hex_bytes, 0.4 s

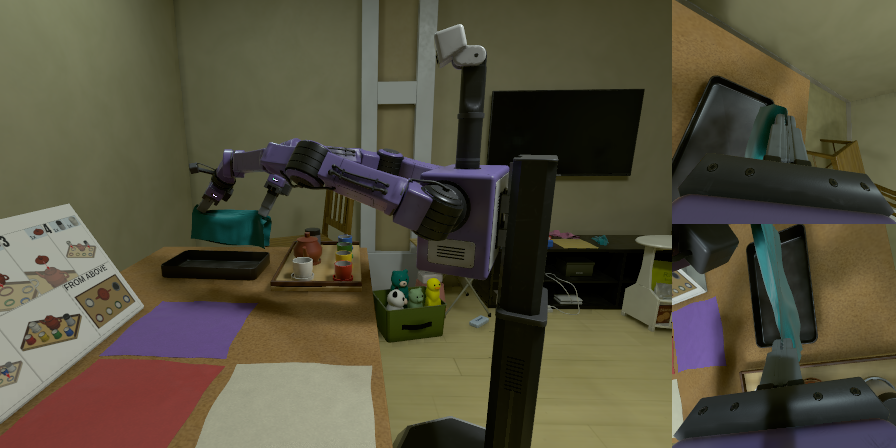R -230 226 1173, -45 88 -16, 5 21 98, 2. L -422 209 1178, -62 67 39, 4 -47 88, 2. Base. Camera 410, 0 22 98, 100 1 0

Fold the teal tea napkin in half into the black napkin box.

85D8108217F685E816FA88358208567B985A7DBF92800800800
